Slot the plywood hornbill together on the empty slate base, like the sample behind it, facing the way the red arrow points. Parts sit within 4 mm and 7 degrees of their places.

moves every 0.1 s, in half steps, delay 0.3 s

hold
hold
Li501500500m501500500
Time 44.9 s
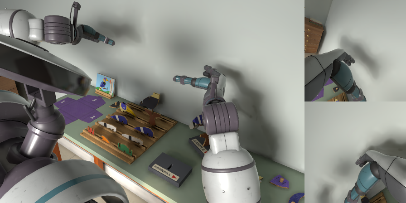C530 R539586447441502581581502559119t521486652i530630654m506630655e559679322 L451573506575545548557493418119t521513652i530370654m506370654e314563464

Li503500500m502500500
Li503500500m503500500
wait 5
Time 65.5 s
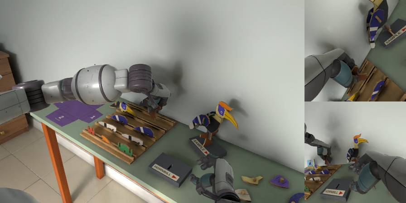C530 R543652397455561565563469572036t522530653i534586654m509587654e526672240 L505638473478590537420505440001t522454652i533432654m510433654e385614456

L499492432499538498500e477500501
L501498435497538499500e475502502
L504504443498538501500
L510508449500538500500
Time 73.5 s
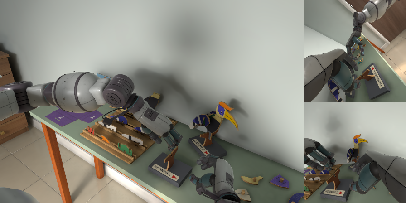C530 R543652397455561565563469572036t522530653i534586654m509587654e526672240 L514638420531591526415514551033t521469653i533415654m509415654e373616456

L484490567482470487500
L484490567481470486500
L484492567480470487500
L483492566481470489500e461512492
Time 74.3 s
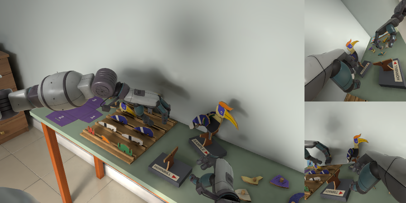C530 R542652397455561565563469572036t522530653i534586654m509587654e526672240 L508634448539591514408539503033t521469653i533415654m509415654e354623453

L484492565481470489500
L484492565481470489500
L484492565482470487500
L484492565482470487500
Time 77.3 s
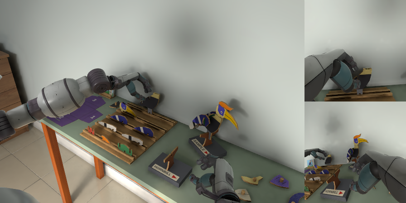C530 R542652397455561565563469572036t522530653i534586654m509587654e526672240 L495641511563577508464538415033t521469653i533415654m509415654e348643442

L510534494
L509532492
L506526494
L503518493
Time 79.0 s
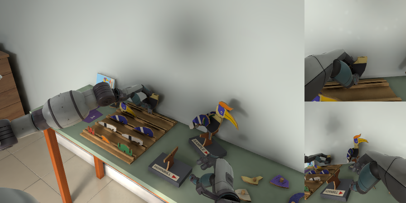C530 R542652397455561565563469572036t522530653i534586654m509587654e526672240 L499655508563577509464538415009t525444648i533415654m509415654e352651438

Lt501487496m500501500
Lt501486495
Lt501485493
L500500500t500485492
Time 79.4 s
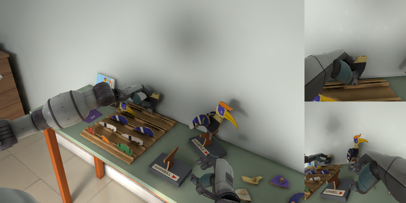C530 R542652397455561565563469572036t522530653i534586654m509587654e526672240 L499655508563577508464538415001t526435646i533413655m509413655e352651438

L500500500502500499500t500487491
L500498500
L498494501
L497486499
L498480497501500497500
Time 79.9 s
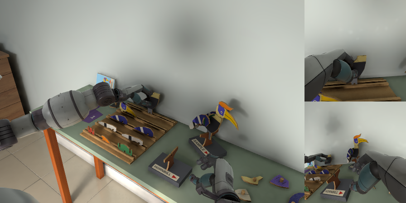C530 R542652397455561565563469572036t522530653i534586654m509587654e526672240 L499655508563577508464538415000t526431646i533410655m509412655e351651438

L498472497e495486508
L499464498
L499456498
L499454498
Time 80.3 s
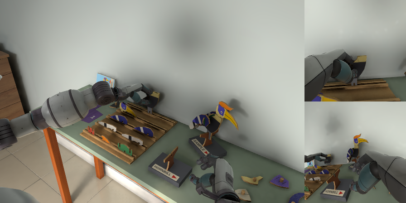C530 R542652397455561565563469572036t522530653i534586654m509587654e526672240 L499652507563577508464539415000t525430644i534410655m509411655e351650438

L500454500
L500460500
L500474500
L500482500
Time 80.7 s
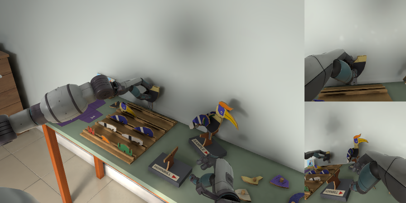C530 R542652397455561565563469572036t522530653i534586654m509587654e526672240 L499644507564576508465539415000t525429644i534410655m509411656e351646441

hold
hold
hold
hold
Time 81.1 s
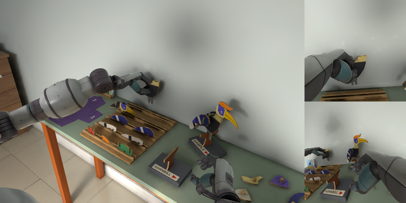C530 R542652397455561565563469572036t522530653i534586654m509587654e526672240 L499638507564577508465539415000t525429644i534410655m509411656e351644442

hold
L500498488
L498494475
L496492453498502501500
L495488432e482504495
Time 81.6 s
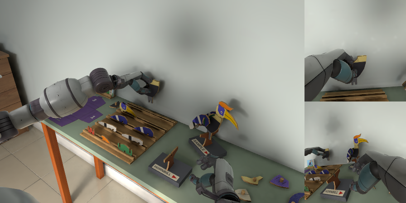C530 R542652397455561565563469572036t522530653i534586654m509587654e526672240 L498637507564576508465539415000t525429644i534410655m509411656e351644442

L492488413e480506491
L492486403499502503500
L492482398
L491484397497502502500
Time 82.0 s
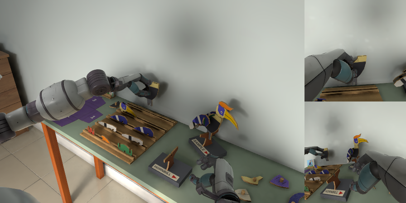C530 R542652397455561565563469572036t522530653i534586654m509587654e526672240 L498635495564577508464538415000t525429644i534410655m509411656e349645441

L491484397497502502500e495510492
L494484397e500508496
L499484398497504502500
L506486401
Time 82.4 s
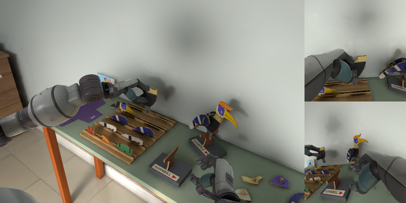C530 R542652397455561565563469572036t522530653i534586654m509587654e526672240 L495632474563577506463537415000t525429644i534410655m509411656e346649438

L518488405498504504500
L530490410e558516501
L540492415497504502500e573514499
L547492418495504503500e582514498
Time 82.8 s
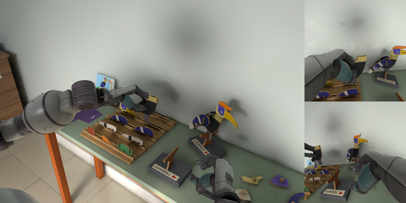C530 R542652397455561565563469572036t522530653i534586654m509587654e526672240 L495628452563578504461536415000t525429644i534410655m509411656e348651437

L551492420e588514496
L551494420498504504500e588512493
L550498425498504504500e583512489
L548500434e577510486
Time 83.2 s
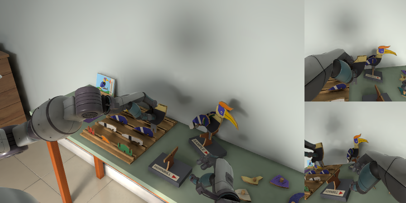C530 R542652397455561565563469572036t522530653i534586654m509587654e526672240 L504627434561579501459533415000t525429644i534410655m509411656e362655436

L541510445498502501500e559512484
L535516458e541514483
L526520474e526514486
L517520486e512512490
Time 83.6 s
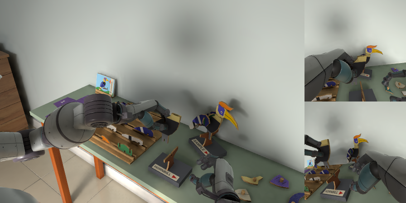C530 R542652397455561565563469572036t522530653i534586654m509587654e526672240 L514627419560580499457531415000t525429644i534410655m509411656e380658434

L508516495e502508492
L503510498e497504495
hold
hold
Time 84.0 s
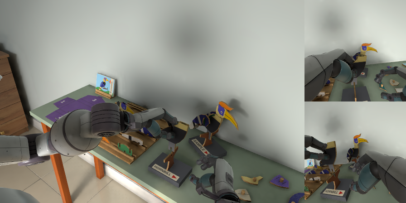C530 R542652397455561565563469572036t522530653i534586654m509587654e526672240 L519631414560580499457531415000t525429644i534410655m509411656e387661431

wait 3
L498502501
L497506502
L497508502499502498500
L496510500
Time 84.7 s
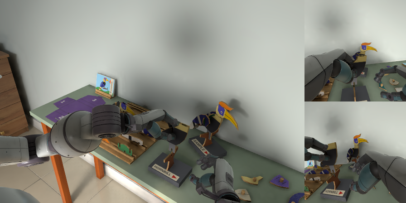C530 R542652397455561565563469572036t522530653i534586654m509587654e526672240 L519631414560580499457531415000t525429644i534410655m509411656e387661430

L497512499
L500512500
L500512500
L500512500
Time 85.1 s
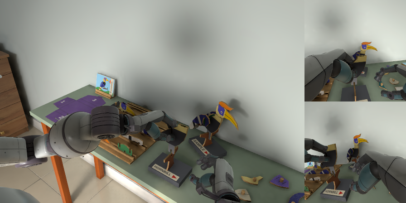C530 R542652397455561565563469572036t522530653i534586654m509587654e526672240 L519633414560580498456531416000t525429644i534410655m509411656e384662430

L500510500
L500508500
hold
L501504502
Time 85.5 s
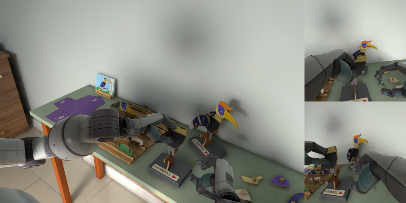C530 R542652397455561565563469572036t522530653i534586654m509587654e526672240 L518635414560580498456531416000t526429643i534410655m509411656e383663429

hold
hold
hold
L500502500
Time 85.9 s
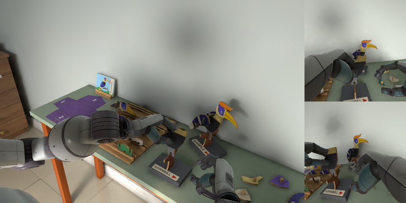C530 R542652397455561565563469572036t522530653i534586654m509587654e526672240 L518636414560580498456531416000t526429643i534409655m509411656e382664428

L500506500
L500510500
L500514500
L501516502
L501516502
L500516500e493502500
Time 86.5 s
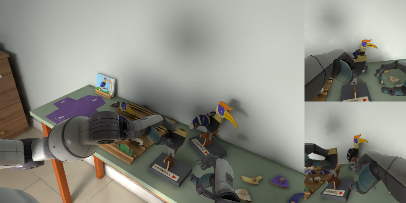C530 R542652397455561565563469572036t522530653i534586654m509587654e526672240 L518637414560580498456531416000t526429643i534409655m509411656e382664428

L500516500e493502500
L501516502e493502497
L501516502e493504497
L500514500
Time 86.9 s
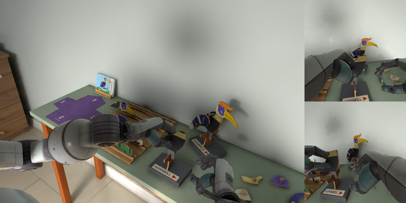C530 R542652397455561565563469572036t522530653i534586654m509587654e526672240 L518640414560580498456531416000t526429643i534409655m509411656e380665427

L500512500
hold
hold
hold
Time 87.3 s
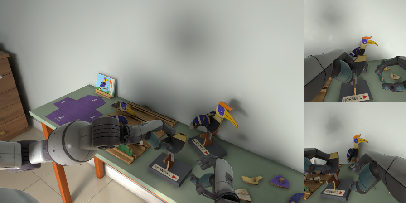C530 R542652397455561565563469572036t522530653i534586654m509587654e526672240 L518642414560580498456531416000t526428643i534409655m510410656e379666427

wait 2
Lt496525511i500501500m500501500
Lt496528511i500501500m500501500
Lt497528510i500499500
Lt498516504i500499500m500499500
Lt499501501
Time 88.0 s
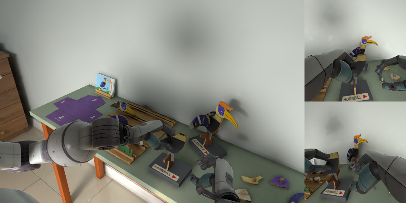C530 R542652397455561565563469572036t522530653i534586654m509587654e526672240 L518643414560580498456531416001t526431645i534409655m510410656e379666427

Lt500494499
Lt500492498
hold
hold
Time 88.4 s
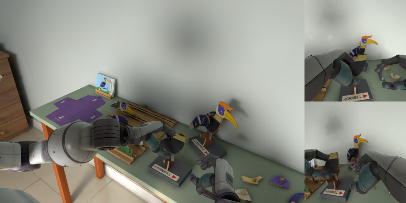C530 R542652397455561565563469572036t522530653i534586654m509587654e526672240 L518643414560580498456531416029t522458655i534409655m510410656e379666427

hold
L500498500t500499500
L499494503
L496490505
L494484506
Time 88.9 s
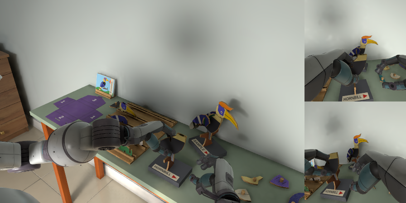C530 R542652397455561565563469572036t522530653i534586654m509587654e526672240 L518643414560580498456531416021t522450653i534409655m510410656e379666427

L492476510
L490468514
L486460516e497478518
L485456517e498474523
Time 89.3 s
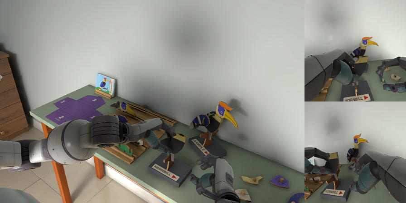C530 R542652397455561565563469572036t522530653i534586654m509587654e526672240 L518641415560580498456531416020t522450653i534409655m510410656e379665428

L486456516e500476522
L487464513e499482517
L490472511e500486512
L493482507e500492507
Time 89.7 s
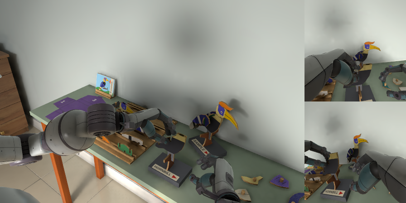C530 R542652397455561565563469572036t522530653i534586654m509587654e526672240 L515632418560580498456531416020t522450653i534409655m510410656e379661431

Le500496504
L500498500
hold
hold
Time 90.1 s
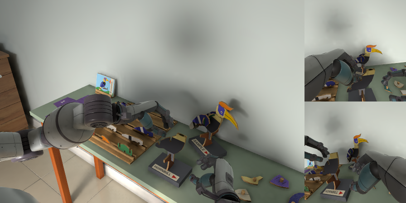C530 R542652397455561565563469572036t522530653i534586654m509587654e526672240 L513627420560580498456531416020t522450653i534409655m510410656e379658434

L500500500
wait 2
R499498503500500504500 L492502505t499513501i500512500m500511499
R499494506503498508500 L480504513500500504500
R496488509505496516500 L461506525502500511500
R497486514505496523500e499510520 L447508536502500515500i500503499e449472523
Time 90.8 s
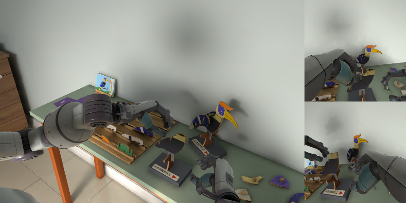C530 R542652397455561565563470572036t522530653i534586654m509587654e526672240 L513627420560580498456531416020t522450653i534409655m510410656e379658434

R495484518508494531500e496514527 L432512546503502519500e432464527
R494480520508494535500e495516529 L422514552502502522500e422460526
R494478520508494535500 L417514553502502522500e419458521
R491480520508492535500 L417514553503502524500e419456518
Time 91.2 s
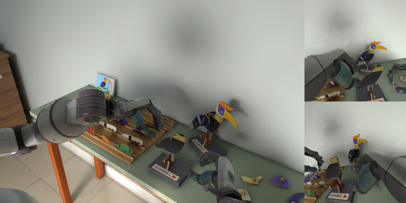C530 R541649400446552566564476573036t522530653i534586654m509587654e526673242 L504629426553585499453528416021t521462654i534421655m510421655e372655437

R491480520510492534500 L417514553503502524500e421456515
R492480521510494534500 L419514555503500524500e422456512
R493484519509496532500 L419516555503500524500e423456506
R494484516507496529500 L419516555503502524500e424454504
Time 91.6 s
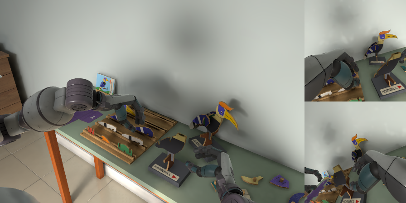C530 R539643404431532565565488575036t522530653i534586654m509587654e525676249 L485632438538592501448522418021t521463654i534421654m510421655e354646441

R496488512506496520500 L419516552503502524500e427454501
R496492509503498512500 L419516552502502522500
L421516551504500521500
L423518550504500521500
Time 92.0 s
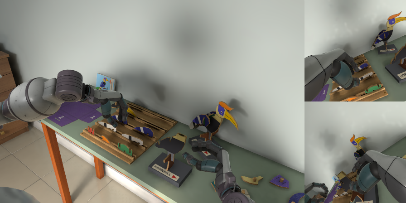C530 R538639408424512564564498577036t522530653i534586654m509587654e521680255 L467636449522597503444515419021t521463654i534421654m510421655e338637443

L428522546502500518500
L434526545501502513500
L441530538502502511500
L451530531503500508500e450470482
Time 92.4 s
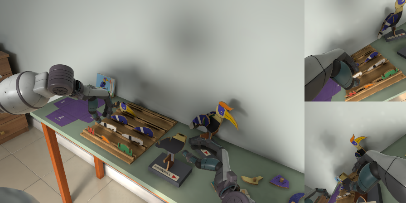C530 R537638409423508563564500577036t522530653i534586654m509587654e521681257 L450640460507600506441509419021t521463654i534421654m510421655e323628441

L465528523
L476524515499500503500
L488520508499500503500
L495512503
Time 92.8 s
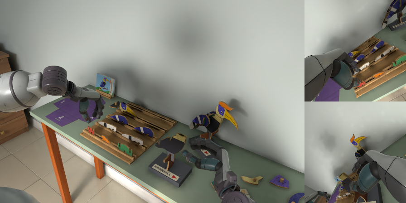C530 R537638409423508563564500577036t522530653i534586654m509587654e521681257 L438646468500600507441506420021t521463654i534421654m510421655e310622437

hold
hold
L500500500
hold
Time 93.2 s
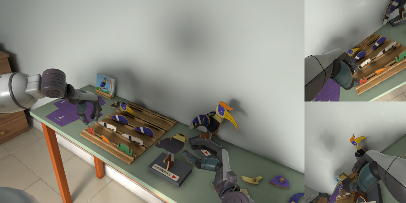C530 R537638409423508563564500577036t522530653i534586654m509587654e521681257 L435650469499600506440505420021t521463654i534421654m510421655e307620435

hold
R497500502 L501506502
R492500503 L501512502
R485500507 L499520503
R481502512 L499528506
R478502514503498501500 L499534503
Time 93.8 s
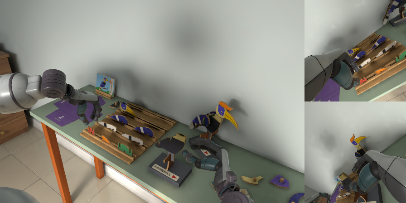C530 R537638409423508563564500577036t522530653i534586654m509587654e520681257 L436651469499600506440505420021t521463654i534421654m510421655e307620435

R479502516 L498536501
R481502515500500500500 L498532501
R481502512 L500524500
R485502510 L500516500
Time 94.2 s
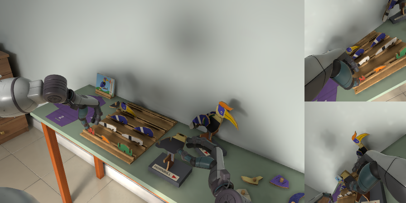C530 R533638411423507563563499578036t522530653i534586654m509587654e519682259 L435657470499600506440504420021t521463654i534421654m510421655e306622434

R491500508 L500510500
R496500505
hold
hold
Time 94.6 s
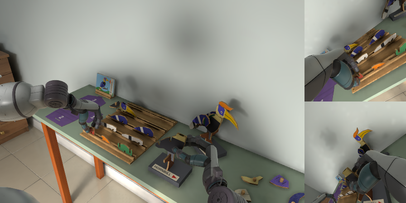C530 R529639414423508563563499577036t522530653i534586654m509587654e518683261 L435662470499600506440505420021t521463654i534421654m510421655e305623433

hold
Rt500502500i500497500m500497500 Lt500495499i500503500m500504500
Rt500504500i500496500m500496500 Lt500493499i500504500m500505500
Ri500496500m500496500 Li500504500m500505500
Rt500503500i500495500m500496500 Lt500496500i500504500m500506500
Rt500503500i500496500m500496500 Lt500497500i500504500m500506500
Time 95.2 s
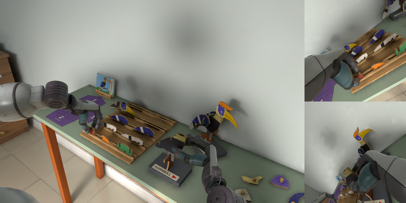C530 R529639414423508563563499577035t522530653i534585654m509586654e518683261 L435662470499600506440505420020t521462654i534421654m510422655e305624433

Ri500495500m500496500 Lt500497500i500505500m500506500
Rt499503500i500495500m500496500 Lt500497500i500505500m499506500
Rt499503500i500495500m500496500 Lt500501500i500505500m499501499
Rt500503500i500495500m500496500 Li500505500
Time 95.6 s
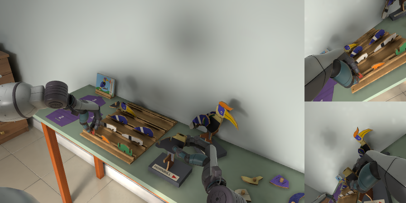C530 R529639414423508563563499577025t522535653i534579655m509580654e518683261 L435662470499600506440505420007t521455653i534427654m510429655e305624433

Rt500504500i500495500m500496500 Lt501498500i499500500m500502499
Rt500504500i500495500m500496500 Lt501490498i499502499m500506499
Rt500504500i500495500m500496500 Lt502484495i499504498m500508497
Rt500504500i500495500m500496500 Lt502481493i499508497m499509496
